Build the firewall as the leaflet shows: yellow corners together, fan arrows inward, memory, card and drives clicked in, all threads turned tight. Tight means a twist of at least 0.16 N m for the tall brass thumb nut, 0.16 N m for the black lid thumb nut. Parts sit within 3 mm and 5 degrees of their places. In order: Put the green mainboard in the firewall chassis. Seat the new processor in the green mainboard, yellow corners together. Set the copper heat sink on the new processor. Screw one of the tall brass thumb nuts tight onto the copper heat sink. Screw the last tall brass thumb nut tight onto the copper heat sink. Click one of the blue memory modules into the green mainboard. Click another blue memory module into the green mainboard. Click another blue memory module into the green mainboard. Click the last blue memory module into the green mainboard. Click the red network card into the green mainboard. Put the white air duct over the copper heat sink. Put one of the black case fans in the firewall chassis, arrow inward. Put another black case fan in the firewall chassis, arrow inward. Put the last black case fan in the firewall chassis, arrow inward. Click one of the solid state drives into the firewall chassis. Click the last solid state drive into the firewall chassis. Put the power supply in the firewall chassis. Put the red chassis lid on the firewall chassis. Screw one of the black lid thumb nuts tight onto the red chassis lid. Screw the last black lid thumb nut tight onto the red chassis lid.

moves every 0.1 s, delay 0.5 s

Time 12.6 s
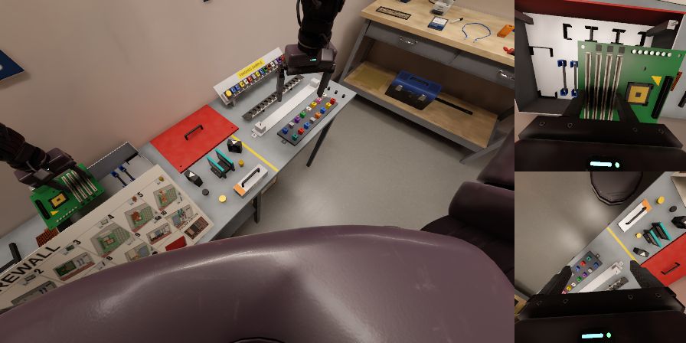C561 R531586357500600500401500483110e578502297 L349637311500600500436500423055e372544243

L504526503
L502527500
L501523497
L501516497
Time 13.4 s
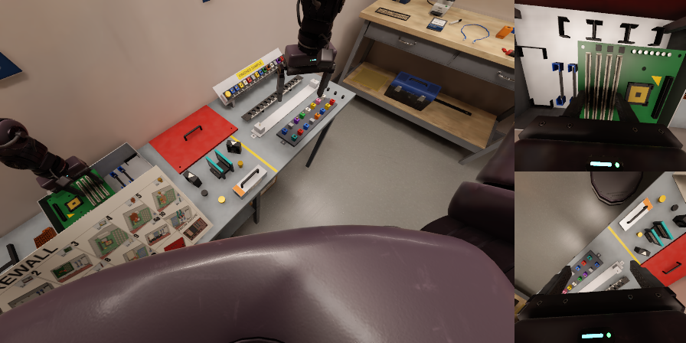C561 R531586357500600500401500483110e579503298 L350652312500600500436500423055e374549248

hold
hold
hold
hold
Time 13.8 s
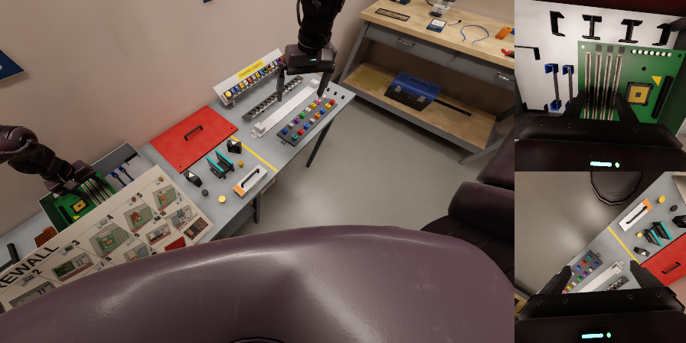C561 R532586357500600500401500483110e579503299 L350655312500600500436500423055e375550250

hold
hold
L499501497
L497504496
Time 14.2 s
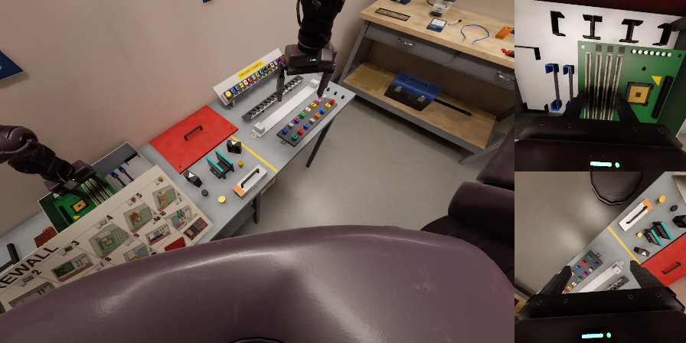C561 R532586357500600500401500483110e579503299 L350655312500600500436500423055e375550250

L498505496
L500506498
L501509499
L502512499
L502512499
L501510499
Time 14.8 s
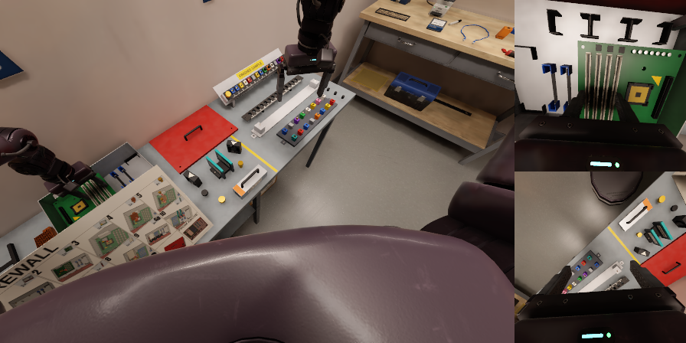C561 R532586357500600500401500483110e579503299 L349656311500600500436500423055e375551250

L501504499
hold
hold
L501500499500500500510
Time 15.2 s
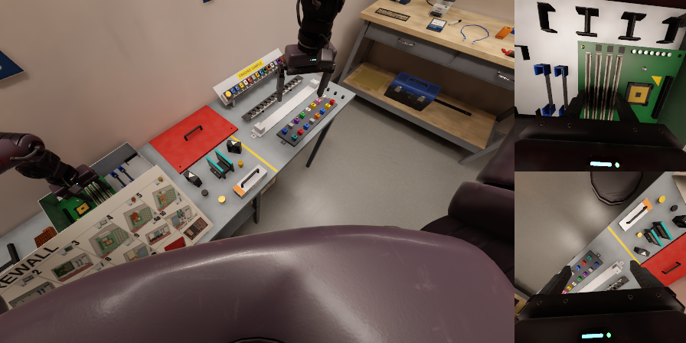C561 R532586357500600500401500483110e579503299 L349662311500600500436500423056e375554252

L501500499500500500509
hold
hold
hold
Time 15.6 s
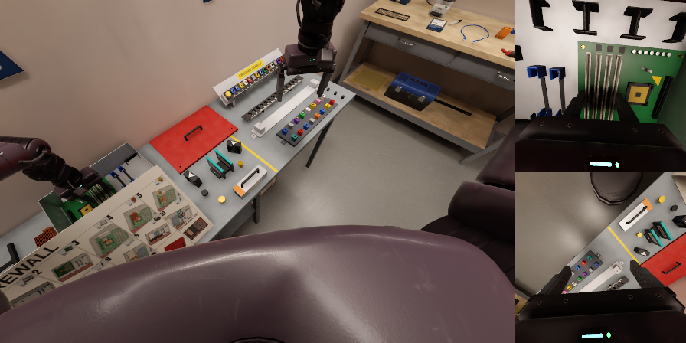C561 R532586357500600500401500483110e579503299 L349664311500600500436500423056e376555253

hold
L501497499
L501490499
L501479499e498490499
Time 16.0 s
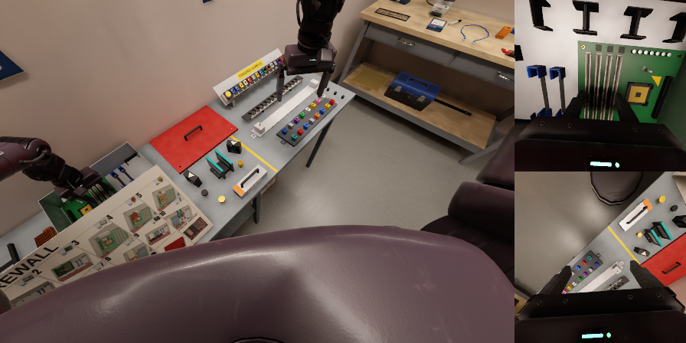C561 R531586357500600500401500483110e579503299 L349664312500600500436500423064e376555253

L502467498e497485493
L502459498e495483492
L503456499500501500500
L506458501500503500486
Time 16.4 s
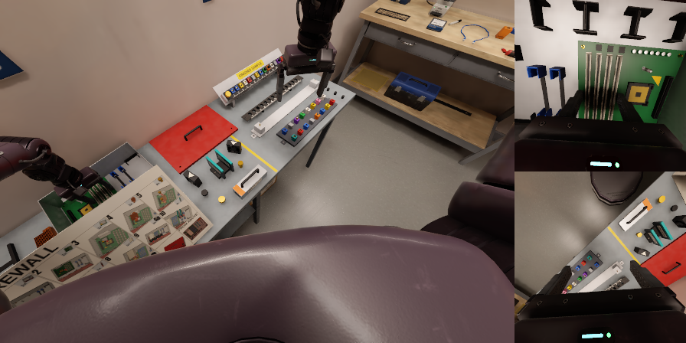C561 R531586357500600500401500483110e579503299 L349662312500600500436500423065e376554252

L518468506500509500500
L531477512499515500500
L541484517499521500500
L548488520500524500500e506490516
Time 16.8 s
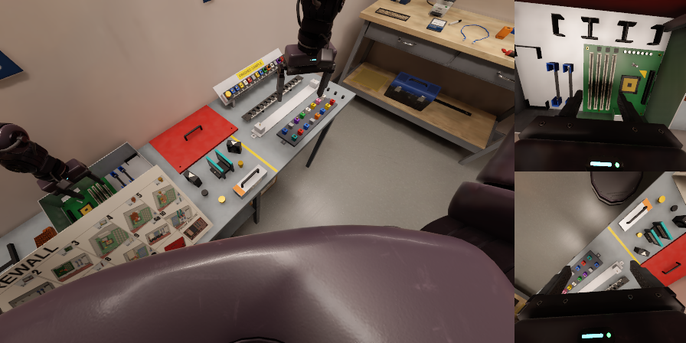C561 R532586357500600500401500483110e579503299 L349646312500600500435500424065e373547247

L550490520500525500500
L550490519500526500500
L550491519500526500500
L550491519500525500500
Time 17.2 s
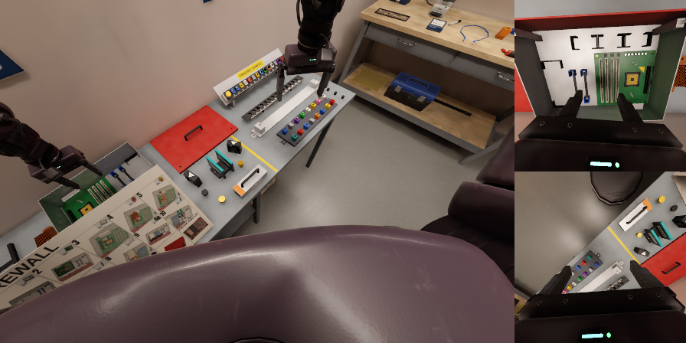C561 R532586357500600500401500483110e579503299 L358636316500600500424500435058e373544246

L550491518500525499500
L550491515500525499500e516491526
L550491509500524500500e516490523
L550490503500523500500e515492520
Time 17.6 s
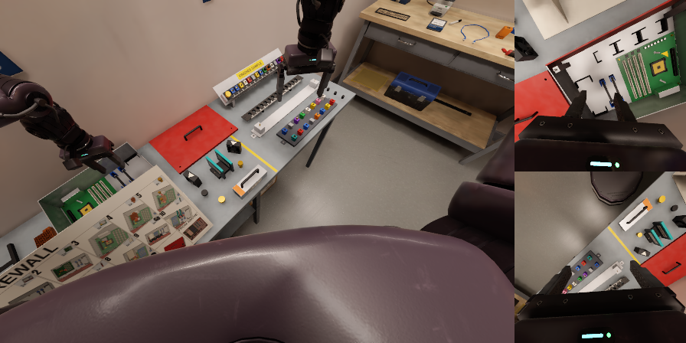C561 R531586357500600500401500483110e579503299 L382631326500600500403500474051e377539255

L551491496500522500500e513495517
L552491490501521500500e512492514
L551493486500520500500e515485514
L551492485500520500500e517485515
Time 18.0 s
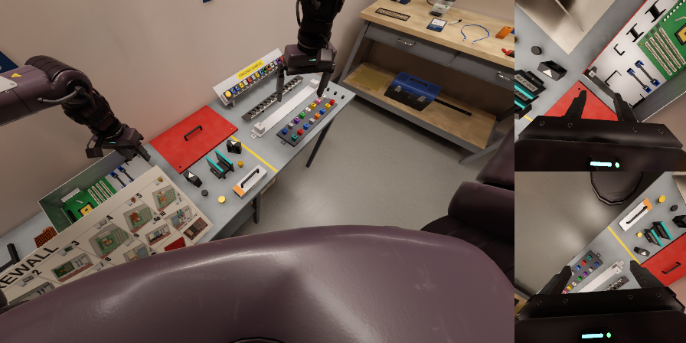C561 R531586357500600500401500483110e579503298 L404628332500600500401500512051e383536265

L552492484500521499500e518490516
L551492484500521499500e519493517
L551492484500520500500e522493519
L551492484500520500500e525493520
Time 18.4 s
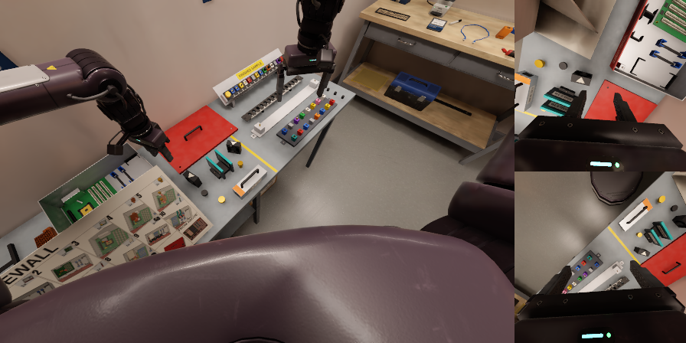C561 R531586357500600500401500483110e579503299 L426625330500600500410500544051e388531271

L551492484500520499500e526494519
L550493484500520499500e529494519
L546493485500519500500
L539494487500516500500
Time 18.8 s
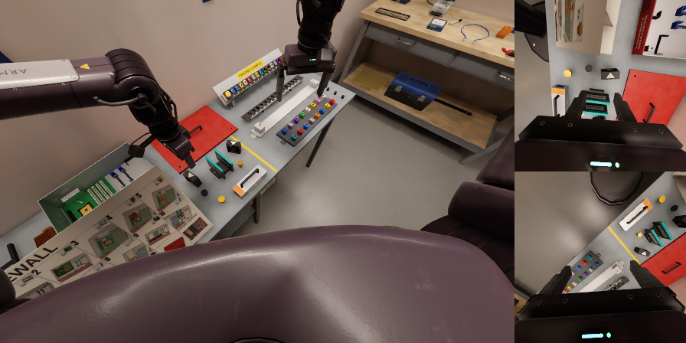C561 R531586357500600500401500483110e578503299 L449621323500600500428500569051e396527277

L527496491500511500500
L516497494500506500500
L506498497500503499500
hold
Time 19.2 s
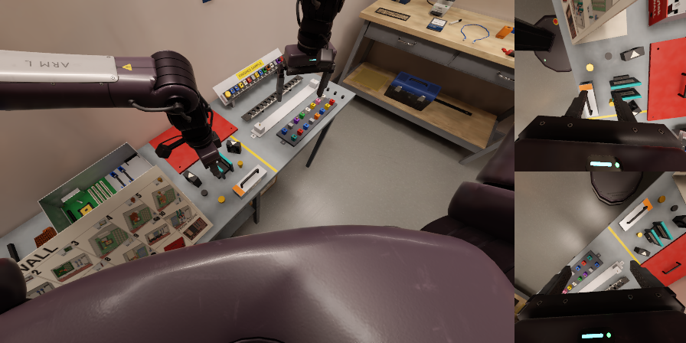C561 R531586357500600500401500483110e578503299 L470619317500600500452500588051e408524285

hold
L499500498
B499500501
B495498508
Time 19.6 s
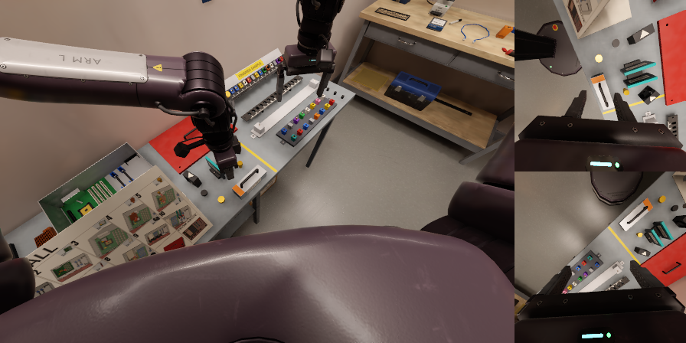C561 R531586357500600500401500483110e578503299 L478617314500600500463500593051e413523288

B487494522
B477489538
B469485552
B464482561
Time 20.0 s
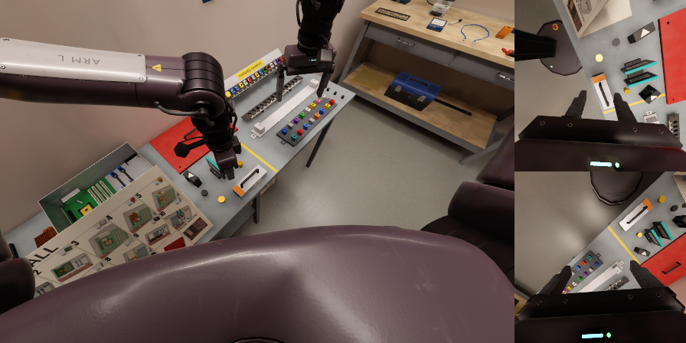C561 R531586357500600500401500483110e578503298 L478618314500600500463500593051e413523288

B460481567
B459480569
B461481567
B465482560
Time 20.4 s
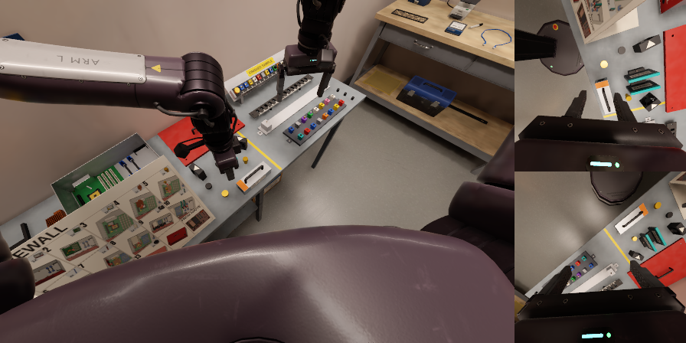C561 R531586356500600500401500483110e579502296 L479618313500600500463500593051e414523286

B471485550
B478489538
B487494523
hold
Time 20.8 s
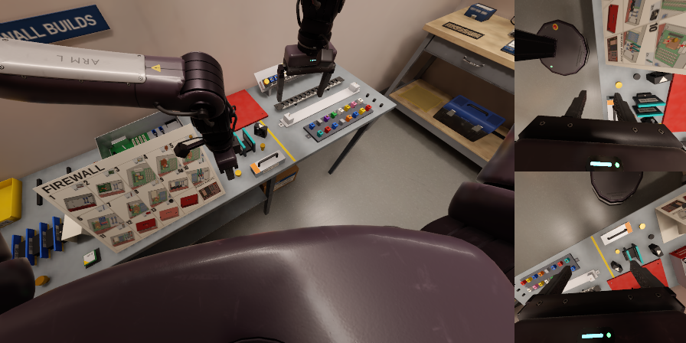C561 R531586357500600500401500483110e578503299 L478617314501600500463500593051e414523289

hold
hold
hold
hold
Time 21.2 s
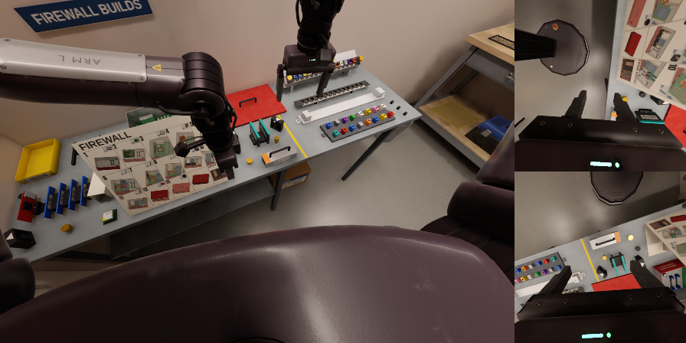C561 R531586358500600500401500483110e577503300 L478617315500600500463500593051e413524291

hold
hold
hold
hold
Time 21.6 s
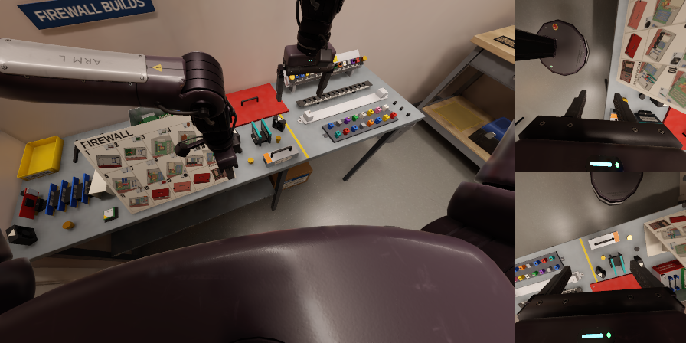C561 R531587357500600500401500483110e578503298 L478618314501600500463500593051e414523287

L488502496
L476503491
R499498497 L463505487
L453508484
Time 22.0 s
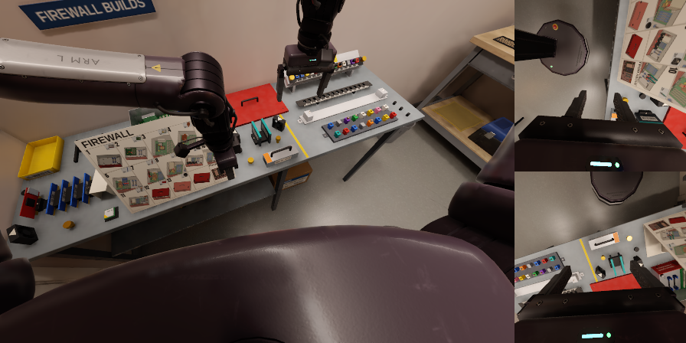C561 R531586357500600500401500483110e578503299 L478617314500600500463500593051e413523289

L448509483e460505470
L448509483e463505467
L449509484e465507464
L450509484
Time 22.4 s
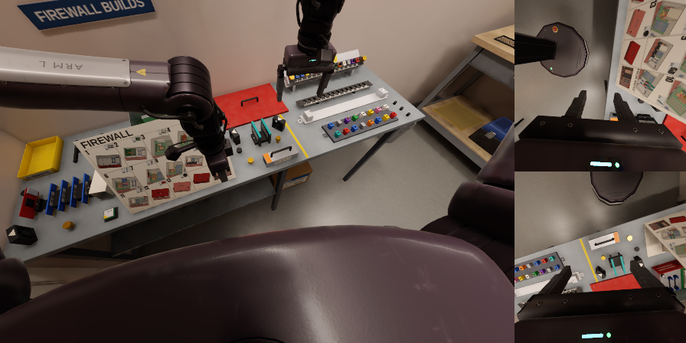C561 R531586357500600500401500483110e578503298 L469619311500600500463500593051e404524283

L450509483
L449508483
L449508483
L450509484e482513456
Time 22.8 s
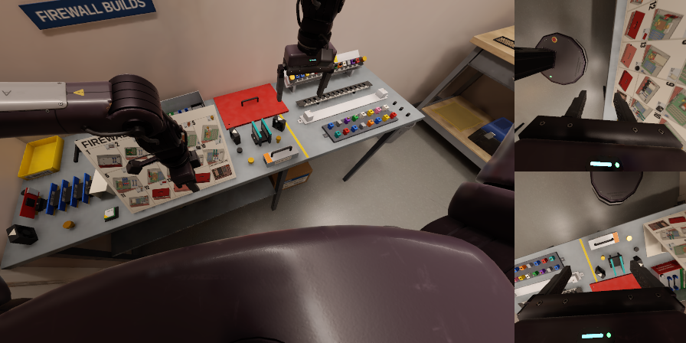C561 R531586357500600500401500483110e578503299 L447623305501600500463500593051e388527268

L450509484
L450508484
L450509484
L451509485
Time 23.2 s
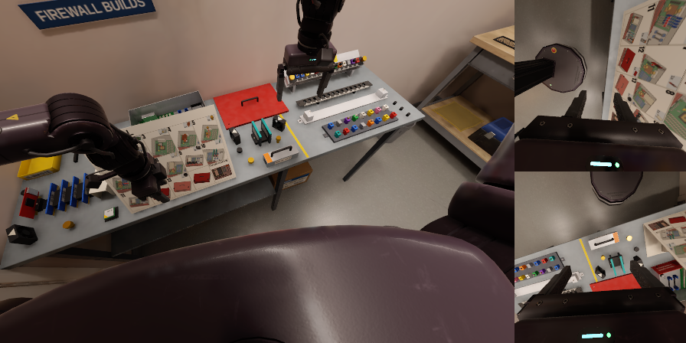C561 R531586357500600500401500483110e578503299 L424627298501600500463500593051e375534248

L450508488
L450507492
L451507500
L452507507
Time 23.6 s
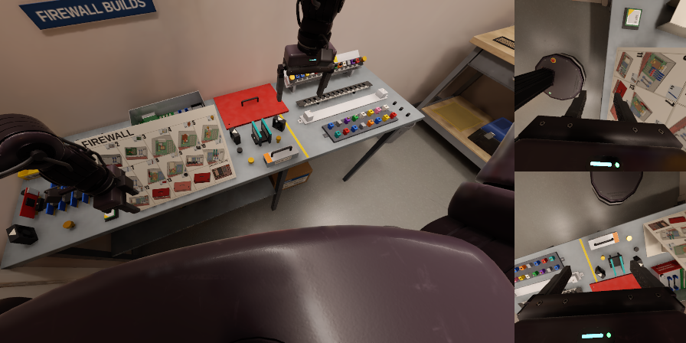C561 R531586357500600500401500483110e578503299 L402632291501600500463500593051e370543227

L455508513
L460512514
L473522510
Re497501502 L487531505e500502520
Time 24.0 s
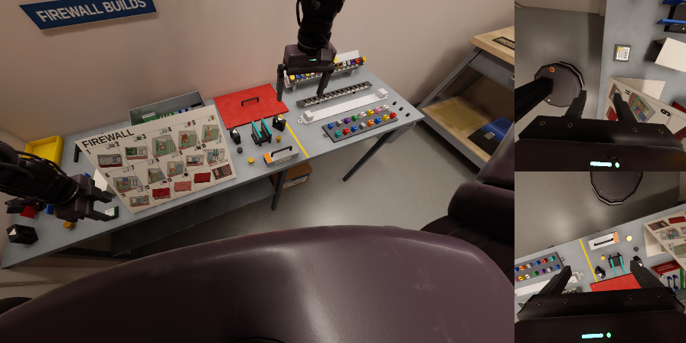C561 R531586358500600500401500483110e579503299 L380636288501600500463500593051e370549218

L496533501e500506518
L500531499e501506515
L502522499e501506512
L502513499
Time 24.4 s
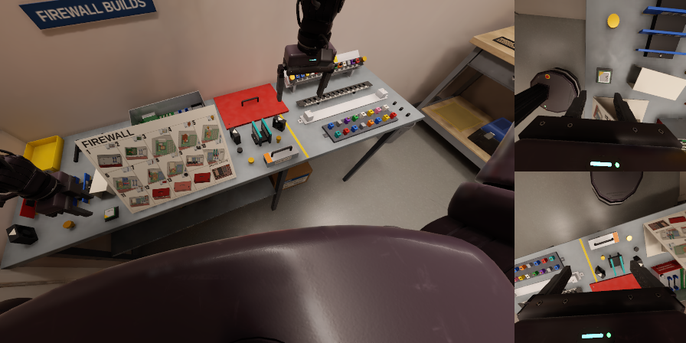C561 R531586357500600500401500483110e579503299 L362642293501600500463500593051e370546225

hold
L502500499
hold
L501499499
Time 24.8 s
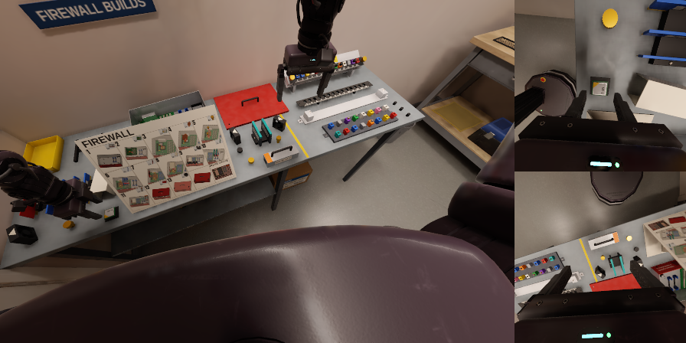C561 R532586357500600500401500483110e579503299 L361656294501600500463501593051e370549230

hold
hold
hold
hold
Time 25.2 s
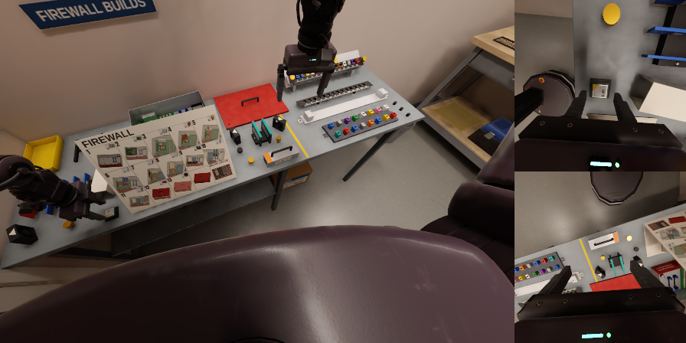C561 R531586357500600500401500483110e579503299 L361657294501600500463500593051e370549230

hold
L502506500500499501500
L502514500
L502517499
L501515499
L501508498
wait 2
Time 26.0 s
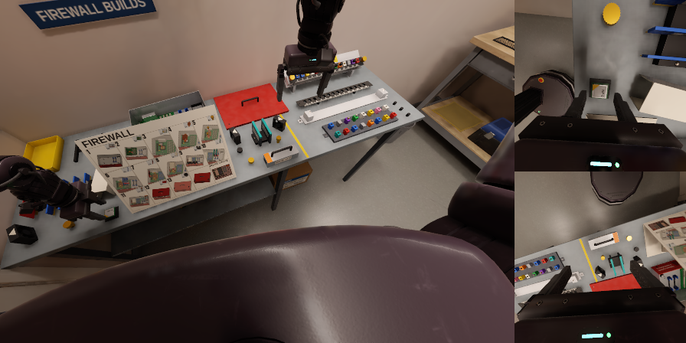C561 R531586357500600500401500483110e579503299 L361660294500600500462500593051e370550232

L501499499500500500482
L501499500
hold
hold
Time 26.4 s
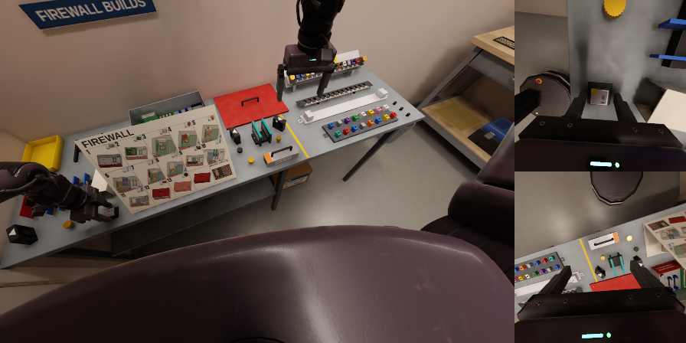C561 R531586357500600500401500483110e579503299 L361665294500600500462500593051e371551234

hold
hold
L502497499
L502491499
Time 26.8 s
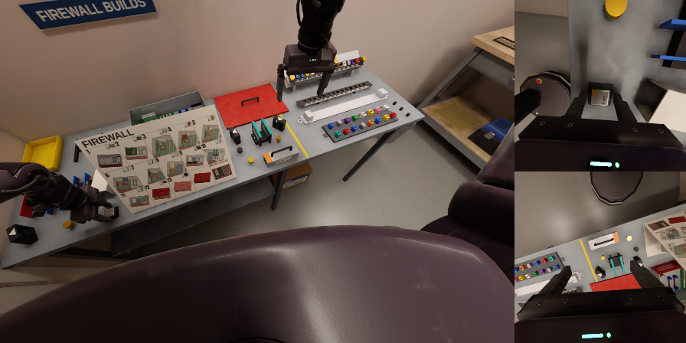C561 R531586357500600500401500483110e579503299 L361665294500600500462500593051e371551234

L501482499
L501472499
L501463499
L501460498
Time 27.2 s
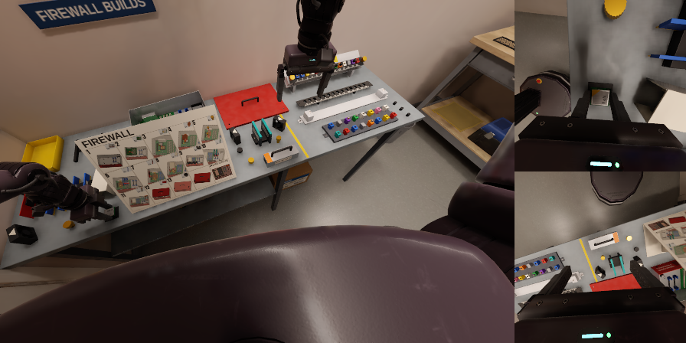C561 R531586357500600500401500483110e579503299 L361665294500600500462500593036e371551234

L500462499
L494467501
L486473504
L474484506
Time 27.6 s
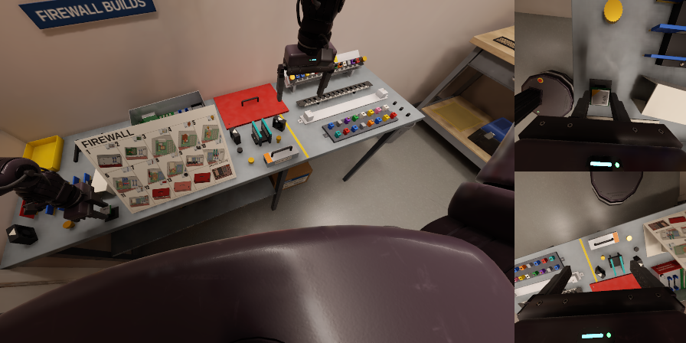C561 R532586357500600500401500483110e579503299 L362658294500600500462500593036e370550230

L465493509
L463498508
L467499507e504495525
L477498505
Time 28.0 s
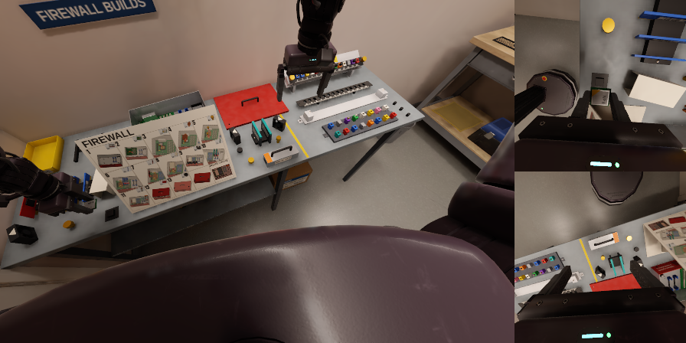C561 R531586357500600500401500483110e579503299 L359640294500600500462500593036e370548225

L486497504
L495499500
hold
hold
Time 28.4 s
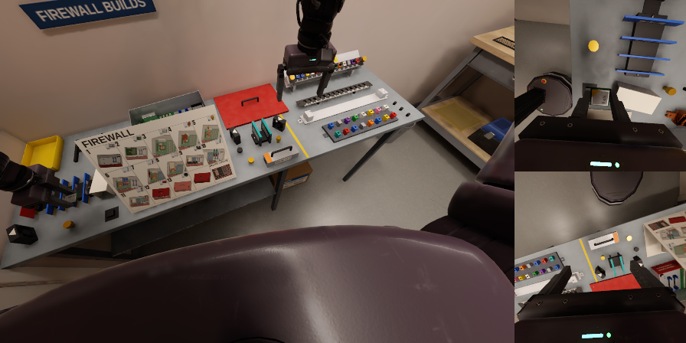C561 R531586357500600500401500483110e579503299 L344638298501600500462501593036e371546234

hold
B500501499
L501498499 B504505492
B510513478
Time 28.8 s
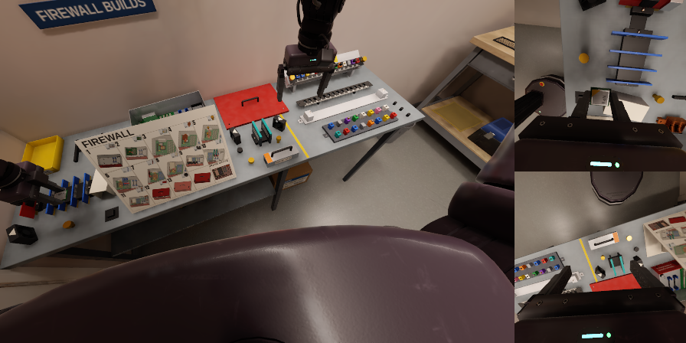C561 R532586357500600500401500483110e579503299 L339638300500600500462500593036e371546236

B518521461
B524529448
B529534439
B532537433
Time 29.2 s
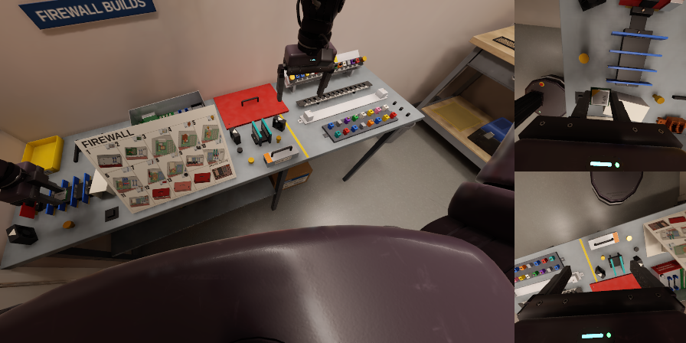C561 R531586357500600500401500483110e578503299 L338638300500600500462500593036e371546237

B534538431
B532537433
B529533439
B524528448
